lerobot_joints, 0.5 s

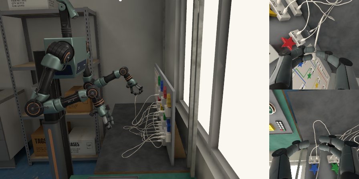R joints -30 13 138 8 -85 -81, 333 -262 219, 37 0 -93, 0 100 0, 22, tips 0 -20 129, 12 19 131, -12 19 131. L joints -1 11 118 13 -85 -27, 511 259 254, 52 -7 -85, -71 52 -47, 4, tips 0 12 130, 12 -7 131, -12 -11 132. Torso joints 888. Base. Camera 495 -1320 740, -1 96 -27, 100 0 -3
{"right_j1.pos": -30.3, "right_j2.pos": 12.7, "right_j3.pos": 138.3, "right_j4.pos": 7.6, "right_j5.pos": -85.4, "right_j6.pos": -80.6, "right_grip.pos": 18, "right_thumb_x.pos": 0.0, "right_thumb_y.pos": -19.9, "right_thumb_z.pos": 129.5, "right_index_x.pos": 11.5, "right_index_y.pos": 19.4, "right_index_z.pos": 130.6, "right_middle_x.pos": -11.5, "right_middle_y.pos": 19.2, "right_middle_z.pos": 130.8, "left_j1.pos": -1.2, "left_j2.pos": 10.7, "left_j3.pos": 117.8, "left_j4.pos": 13.0, "left_j5.pos": -84.6, "left_j6.pos": -26.6, "left_grip.pos": 3, "left_thumb_x.pos": 0.0, "left_thumb_y.pos": 12.4, "left_thumb_z.pos": 130.2, "left_index_x.pos": 11.5, "left_index_y.pos": -6.5, "left_index_z.pos": 130.6, "left_middle_x.pos": -11.5, "left_middle_y.pos": -11.0, "left_middle_z.pos": 131.5, "t1.pos": 888.0, "forward.pos": 0.0, "left.pos": 0.0, "turn_left.pos": 0.0}

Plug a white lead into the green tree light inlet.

{"right_j1.pos": -30.3, "right_j2.pos": 12.7, "right_j3.pos": 138.3, "right_j4.pos": 7.6, "right_j5.pos": -85.4, "right_j6.pos": -80.6, "right_grip.pos": 18, "right_thumb_x.pos": 0.0, "right_thumb_y.pos": -19.8, "right_thumb_z.pos": 129.1, "right_index_x.pos": 11.5, "right_index_y.pos": 19.2, "right_index_z.pos": 130.5, "right_middle_x.pos": -11.5, "right_middle_y.pos": 19.2, "right_middle_z.pos": 130.9, "left_j1.pos": 15.1, "left_j2.pos": 17.4, "left_j3.pos": 102.1, "left_j4.pos": 45.1, "left_j5.pos": -89.8, "left_j6.pos": -61.3, "left_grip.pos": 0, "left_thumb_x.pos": 0.0, "left_thumb_y.pos": -8.5, "left_thumb_z.pos": 114.2, "left_index_x.pos": 11.5, "left_index_y.pos": 10.4, "left_index_z.pos": 119.7, "left_middle_x.pos": -11.5, "left_middle_y.pos": 8.0, "left_middle_z.pos": 119.5, "t1.pos": 888.0, "forward.pos": 0.0, "left.pos": 0.2, "turn_left.pos": 0.0}
